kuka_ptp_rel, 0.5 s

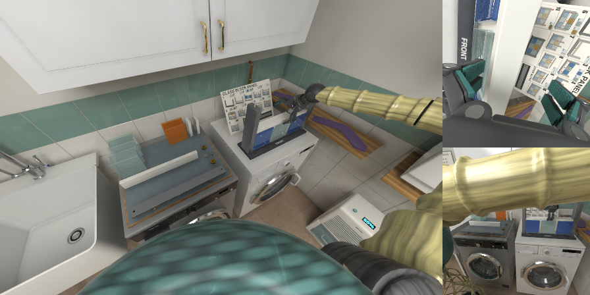R joints 116 70 53 100 -87 -41 -84, 820 -478 1066, 53 22 -82, 76 30 58, 112. Torso joints 747. Base. Head -8 48. Camera 128 -12 1593, 66 -9 -75, -14 -99 0

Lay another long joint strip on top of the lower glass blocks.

PTP_REL {A1 -0.36, A2 -1.48, A3 0.04, A4 -1.27, A5 0.78, A6 0.44, A7 -0.06}
